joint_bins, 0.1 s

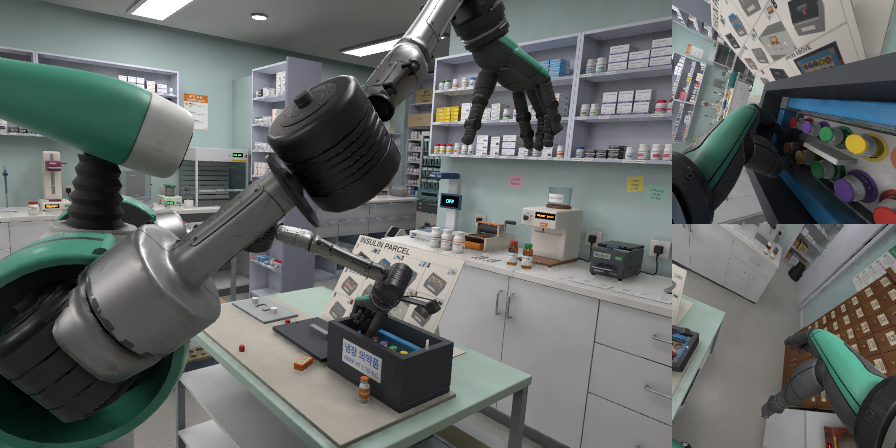R joints 135 16 -81 44 -95 99 -152, 568 -135 556, -1 0 -100, 100 0 -1, 96, tips 15 -12 123, 21 106 124, 4 106 125, -13 107 122, -28 104 102. L joints 102 24 -116 67 72 -102 101, 567 270 87, -31 19 -93, -39 -92 -6, 14, tips 15 -27 124, 15 -67 126, 7 -44 67, -10 -41 59, -22 -40 53. Torso joints 284. Base. Camera 96 -665 523, 38 91 -15, 93 -38 4

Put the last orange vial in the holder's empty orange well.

128 128 128 128 128 128 128 255 128 128 128 128 128 128 128 128 128 128 128 128 128 128 128 130 129 129 129 128 126 127 36 128 128 128 128 128 128 128 128 128 128 128 128 128 128 128 128 128 128 128
